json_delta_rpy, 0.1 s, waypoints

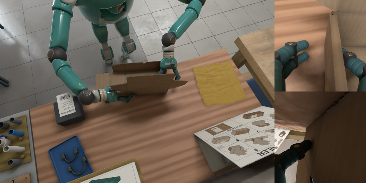R 672 -87 826, 6 92 -40, -99 0 -14, 4, tips 0 -23 143, 12 1 143, -12 -5 141. L 709 119 817, 76 -24 -60, -32 -95 -2, 47, tips 0 36 146, 12 -28 147, -12 -28 147. Base. Camera 974 -185 1646, -33 15 -93, 38 93 1

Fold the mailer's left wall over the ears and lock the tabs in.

{"right": {"position": {"x": -0.1, "y": 0.0, "z": -1.0}, "rotation": {"roll": -0.3, "pitch": 0.5, "yaw": -0.5}, "grip": 0.24, "thumb": {"thumb_x": 0.0, "thumb_y": -14.0, "thumb_z": 1.0}, "index": {"index_x": 0.0, "index_y": 22.0, "index_z": 2.0}, "middle": {"middle_x": 0.0, "middle_y": 22.0, "middle_z": 3.0}}, "left": {"position": {"x": -0.2, "y": 0.2, "z": 0.4}, "rotation": {"roll": 0.3, "pitch": 0.4, "yaw": 0.6}, "thumb": {"thumb_x": 0.0, "thumb_y": -1.0, "thumb_z": -1.0}, "index": {"index_x": 0.0, "index_y": -0.3, "index_z": 0.1}, "middle": {"middle_x": 0.0, "middle_y": 0.2, "middle_z": 0.1}}, "base": {"forward": 0.2, "left": 0.2, "turn_left": 0.0}}
